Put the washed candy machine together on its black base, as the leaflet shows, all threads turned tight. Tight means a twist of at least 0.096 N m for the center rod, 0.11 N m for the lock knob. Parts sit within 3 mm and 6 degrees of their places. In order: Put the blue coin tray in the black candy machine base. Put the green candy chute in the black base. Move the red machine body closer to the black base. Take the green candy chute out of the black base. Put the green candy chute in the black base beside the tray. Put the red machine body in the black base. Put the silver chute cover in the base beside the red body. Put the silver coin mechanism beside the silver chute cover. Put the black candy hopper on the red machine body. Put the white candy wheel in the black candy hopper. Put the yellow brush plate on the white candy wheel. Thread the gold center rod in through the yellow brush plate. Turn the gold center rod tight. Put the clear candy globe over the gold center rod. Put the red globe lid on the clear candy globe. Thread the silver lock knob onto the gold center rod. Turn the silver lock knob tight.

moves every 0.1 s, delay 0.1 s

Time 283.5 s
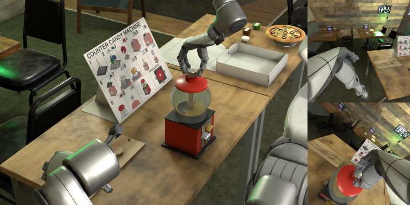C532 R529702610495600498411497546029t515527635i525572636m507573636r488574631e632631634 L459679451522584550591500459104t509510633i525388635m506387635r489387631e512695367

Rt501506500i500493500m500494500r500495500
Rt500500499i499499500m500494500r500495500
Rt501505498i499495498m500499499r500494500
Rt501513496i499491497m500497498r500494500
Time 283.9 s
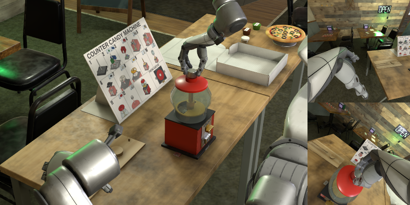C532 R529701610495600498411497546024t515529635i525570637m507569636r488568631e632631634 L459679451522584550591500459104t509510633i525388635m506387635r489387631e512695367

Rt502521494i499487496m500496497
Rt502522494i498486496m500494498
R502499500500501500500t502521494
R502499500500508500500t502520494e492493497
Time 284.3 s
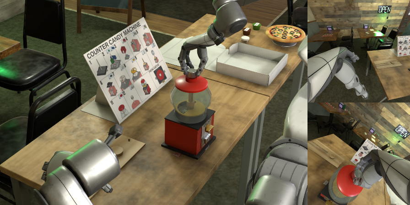C532 R529702610495600498411497546021t515531634i526569636m507569635r489563631e632631634 L459679451522584550591500459104t509510633i525388635m506387635r489387631e512695367

R501499500500518500500t502520494
R501499499500532499500t502520494
R501499499500545499500t502520494e450478488
R501499499500552500500t502520494
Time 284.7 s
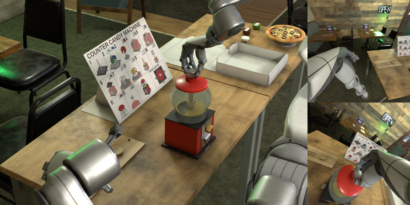C532 R529702610495600499433497574021t515532634i526569636m507569635r489563631e625627632 L459679451522584550591500459104t509510633i525388635m506387635r489387631e512695367

R501499499500554499500t502520494e437482480
R501499500500555499500t502520494
R501499500501555499500t502520494
R501499500501555499500t502520494e451501483
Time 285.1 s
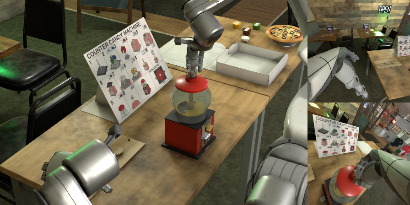C532 R529702610495600502507498600021t515531634i525569636m507568635r488563631e602620625 L459679451522584550591500459104t509510633i525388635m506387635r489387631e512695367

R502499500500554499500t502521494
R502500500499554499500t502521494e466506487
R502500501499554499500t502521494e472504488
R502499500499554500500t502521494
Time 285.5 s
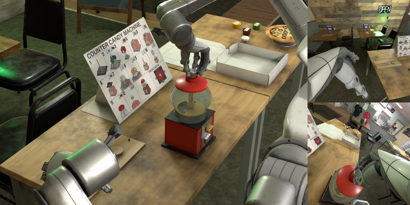C532 R529702610499600505577497564021t515531634i525568636m507568635r488563631e585621618 L458679451522584550591500459104t509510633i525388635m506387635r489387631e512695367

R502499500499555500500t502521494e487515503
R502500501499555500500t502521494
R502500501499554500500t502521493
R502499501499554501500t502521493
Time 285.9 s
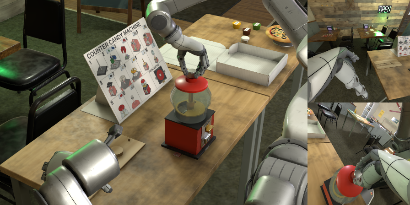C532 R529702610503600504599497488021t515531635i525568636m507568635r488563631e580625619 L459679451522584550591500459104t509510633i525388635m506387635r489387631e512695367

R502499501499555501500t502521493
R502500501499555501500t502521494
R502499501499554501500t502521494
R503499501499554501500t502521494e542510521
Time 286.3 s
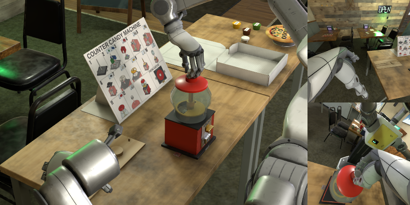C532 R529702610505600501560498420021t515531634i525568636m507568635r488563631e588630626 L459679451522584550591500459104t509510633i525388635m506387635r489387631e512695367

R503499501499555501500t502522493e550512521
R503499501499555502500t502522493
R503499501499555502500t502522493
R503499501499555502500t502521494e555503507
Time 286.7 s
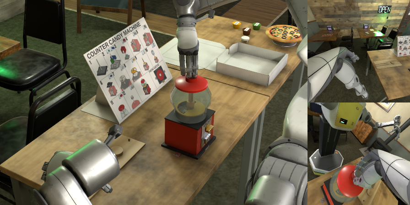C532 R529702610504600498484498401021t515531634i525568636m507568635r488563631e608633634 L459679451522584550591500459104t509510633i525388635m506387635r489387631e512696367

R503499501499555502500t501521494
R503499501500554502500t501521494e548501499
R503499500500552502500t501521494e538499496
R503499500499542502500t501520494
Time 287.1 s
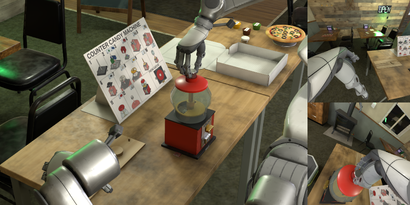C532 R529702610501600496418498443021t515531634i525569636m507568635r488563631e629633635 L459679451522584550591500459104t509510633i525388635m506387635r489387631e512696367

R502499499499529502500t501520494
R502499499500515501500t501520494
Rt501520494
Rt501520494
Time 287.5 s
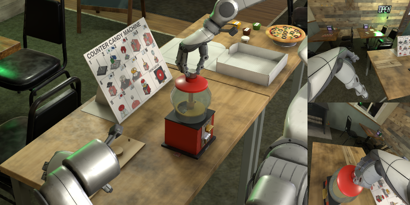C532 R529702610498600495403497476021t515532634i525569636m507569636r488563631e636629632 L459679451522584550591500459104t509510633i525388635m506387635r489387631e512695367

Rt501520494
Rt501516495i498489496m500495498
Rt500506499i499496499m500498500
Rt500499500i500501500m500501500
Rr500501500
Rt500499500r500502500
Ri500501500m500501500
Rt500498500i500502500m500503500r500503500
Rt499494499i500507499m500507499r500508500
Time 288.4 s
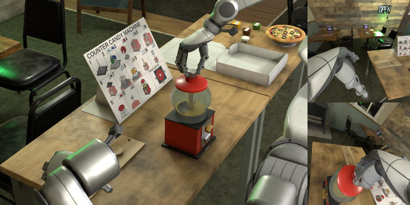C532 R529702610498600495403497476026t515529635i525572636m507571636r488564631e636629632 L459679451522584550591500459104t509510633i525388635m506387635r489387631e512695367

R501499500m500507499r500510500
Rt500497500i499503500m500504500r500510500
R501499500500499500500i499500500m500500501
R501500500500492500500m500499500
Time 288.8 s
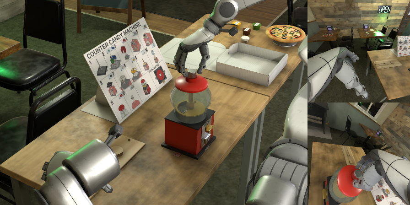C532 R529702610498600495403497476037t514524634i525577636m507578635r488575631e636629632 L459679451522584550591500459104t509510633i525388635m506387635r489387631e512695367

R502500500500482500500t500501500
R502500501500468500500
R501500501500455500500
R500500500500448500500
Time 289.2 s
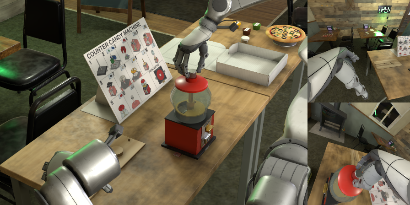C532 R530702610500600496418497443035t514525634i524577636m507577635r488577631e634634635 L459679451522584550591500459104t509510633i525388635m506387635r489387631e512695367

R500500500500447500500
R500499499500446500500e446507501
R501499499500445499500
R501499499500446499500
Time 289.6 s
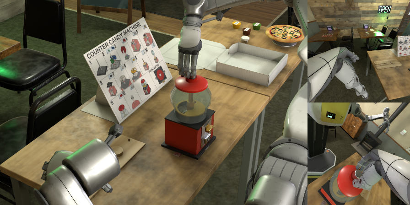C532 R529702610502600496483497402035t514525634i524577636m507577635r488577631e616640638 L459679451522584550591500459104t509510633i525388635m506387635r489387631e512695367

R501500499501446499500
R501500499502446499500e448499485
R501499499502446499500
R501499499502446499500e460493482
